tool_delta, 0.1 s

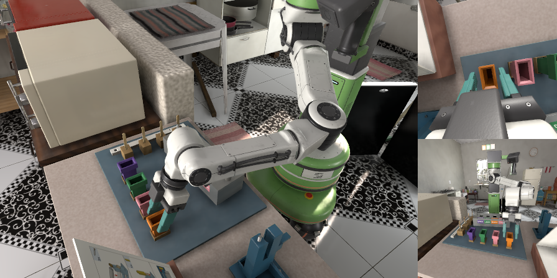R -111 641 418, -33 92 -21, -53 0 85, 51. Base. Camera 724, 2 66 75, 100 -3 0

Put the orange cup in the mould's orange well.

R500500500500500500496 B500500500
